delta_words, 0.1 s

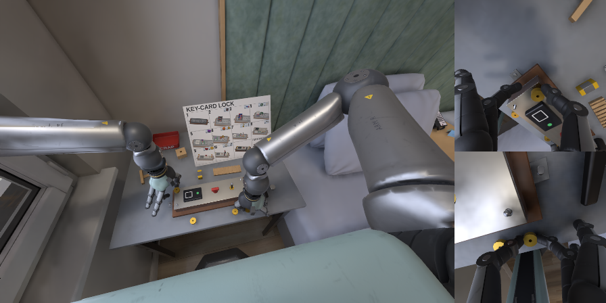R 87 640 220, 0 100 0, 100 0 -1, 18, tips 0 -19 144, 23 78 145, 0 17 146, -23 78 145. L -231 586 277, 0 100 0, 54 0 84, 32, tips 0 28 146, 23 -98 133, 0 -22 147, -23 -103 129. Base. Camera 657, 0 77 64, 100 0 0

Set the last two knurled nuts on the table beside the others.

R left 1 up 1 near 1 tipaway 0 close 15t500516494i500500500m500474488r500500500 L right 9 down 1 away 20 tipaway 0 close 9t500491498i500494494m500501500r500500500 B500500500
